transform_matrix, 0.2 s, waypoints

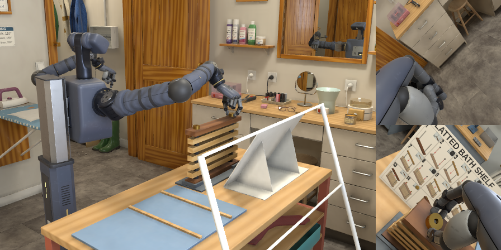R 525 -474 260, 1 1 -100, 42 -91 0, 21, tips 14 28 124, 24 64 125, 6 64 125, -10 42 56, -22 42 51. L 422 430 274, 3 0 -100, -100 3 -3, 0, tips 21 -44 80, 17 -47 124, 6 -44 74, -10 -40 66, -22 -39 60. Base. Camera -773 -1714 687, 62 74 -26, 77 -64 0
right matrix: 0.905 0.425 0.009 0.525 0.425 -0.905 0.007 -0.474 0.011 -0.003 -1.000 0.260; gripper: 0.021; thumb: 0.014 0.028 0.124; index: 0.024 0.064 0.125; middle: 0.006 0.064 0.125; ring: -0.010 0.042 0.056; little: -0.022 0.042 0.051
left matrix: -0.026 -0.999 0.032 0.422 -1.000 0.026 -0.003 0.430 0.002 -0.032 -0.999 0.274; gripper: 0.000; thumb: 0.021 -0.044 0.080; index: 0.017 -0.047 0.124; middle: 0.006 -0.044 0.074; ring: -0.010 -0.040 0.066; little: -0.022 -0.039 0.060
base: 0.000 0.000 0.000

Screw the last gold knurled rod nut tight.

right matrix: 0.978 -0.207 0.001 0.526 -0.207 -0.978 -0.004 -0.473 0.002 0.003 -1.000 0.260; gripper: 0.018; thumb: 0.014 0.027 0.124; index: 0.024 0.065 0.125; middle: 0.006 0.065 0.125; ring: -0.010 0.041 0.056; little: -0.021 0.042 0.051
left matrix: -0.017 -0.999 0.031 0.422 -1.000 0.017 -0.002 0.430 0.001 -0.031 -1.000 0.274; index: 0.017 -0.048 0.125; middle: 0.006 -0.043 0.075; ring: -0.010 -0.040 0.067
base: 0.000 0.000 0.001
